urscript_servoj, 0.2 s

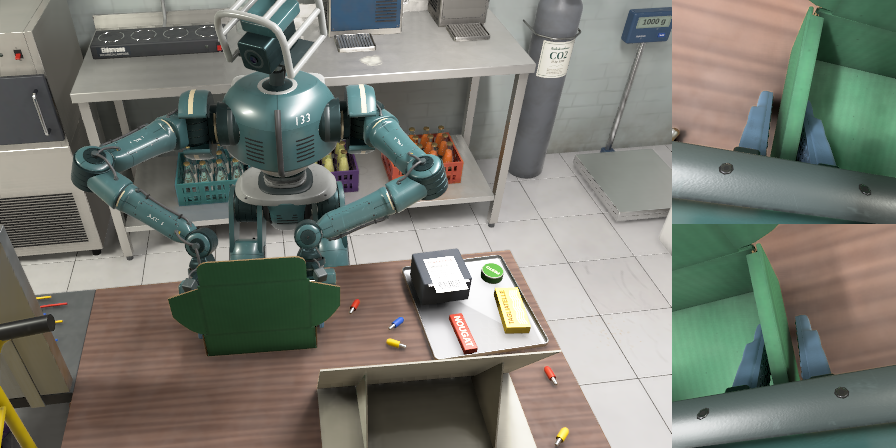R joints 101 41 -119 108 58 -57 80, 533 -173 25, 51 1 -86, 2 -100 0, 22. L joints 94 24 -109 104 -123 71 -89, 517 69 24, 51 3 -86, 3 -100 -2, 22. Torso joints 367. Base. Camera 1486 66 1132, -77 4 -64, 6 100 0
servoj([1.7669, 0.7073, -2.0811, 1.8907, 1.0170, -0.9954, 1.4002]) # right
rq_move(203) # right
servoj([1.6416, 0.4229, -1.9098, 1.8121, -2.1401, 1.2336, -1.5477]) # left
rq_move(205) # left
set_torso([0.367])
set_base([0.000, 0.000, 0.0000])

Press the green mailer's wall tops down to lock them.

servoj([1.8119, 0.7231, -2.0689, 1.9223, 1.0323, -1.0133, 1.3976]) # right
rq_move(182) # right
servoj([1.6784, 0.4343, -1.8884, 1.8412, -2.1314, 1.2529, -1.5463]) # left
rq_move(181) # left
set_base([0.000, 0.000, -0.0003])
